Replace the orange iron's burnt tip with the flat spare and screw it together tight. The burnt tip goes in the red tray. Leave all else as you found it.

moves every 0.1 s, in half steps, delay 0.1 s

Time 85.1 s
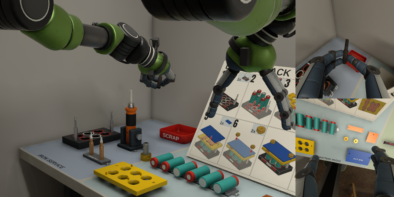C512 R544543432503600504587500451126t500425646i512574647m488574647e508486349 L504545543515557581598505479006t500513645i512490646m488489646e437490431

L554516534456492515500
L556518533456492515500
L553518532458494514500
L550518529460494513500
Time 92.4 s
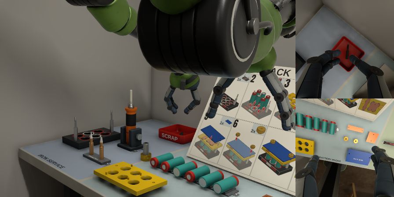C512 R544543432502600504587500451126t500425646i512574647m488574647e509500350 L522566554496590543598513482020t500519646i512482646m488482646e463478467

Re500452500 L500448496e504444505
Re500456500 L499452494e504450505
Re501460502 L499458494e504454505
R498496496e501466502 L497464495e504460505
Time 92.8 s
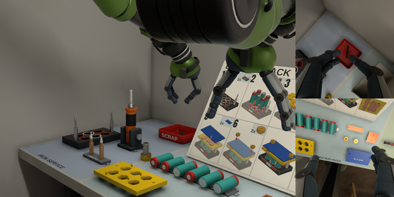C512 R544543432502600504587500451126t500425646i512574647m488574647e508492350 L522558554496590543598512482020t500519645i512482646m488482646e463470468

Re502474504 L498470496e504468505
L498476496e504476505
L498484496
hold
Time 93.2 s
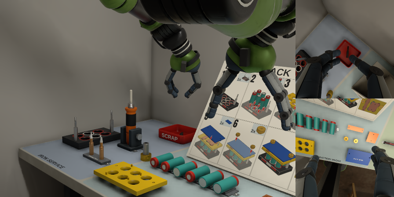C512 R544543432502600504587500451126t500425646i512574647m488574647e508487349 L522555554496590543598512482020t500519646i512482646m488482646e463465468

hold
L498492496t500499500
L496478493498500501500i500501500
L489462486496498500500
L468452467491496500500
